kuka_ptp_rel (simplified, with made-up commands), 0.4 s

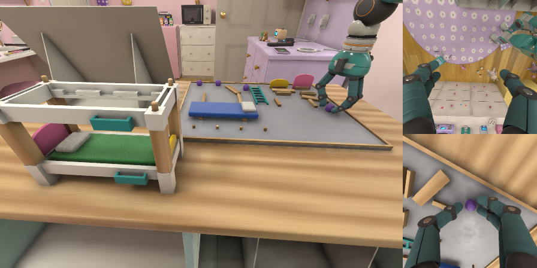R joints 69 110 -113 87 -60 44 -5, 228 -671 829, -1 -1 -100, -94 34 0, 25, tips 0 -22 145, 12 20 147, -12 20 147. L joints 64 112 -39 124 -64 93 -104, 300 389 1097, 0 0 -100, -76 -65 0, 112, tips 0 66 145, 12 -64 147, -12 -64 147. Torso joints 484. Base. Head -46 35. Camera 170 -63 1057, 57 -59 -57, -72 -70 0

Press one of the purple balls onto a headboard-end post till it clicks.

R: GRIP(0.0)
R: SET_thumb({thumb_x 0.0, thumb_y 5.5, thumb_z 0.0})
R: SET_index({index_x 0.0, index_y -6.4, index_z 0.1})
R: SET_middle({middle_x 0.0, middle_y -6.4, middle_z 0.1})
L: GRIP(112.7)
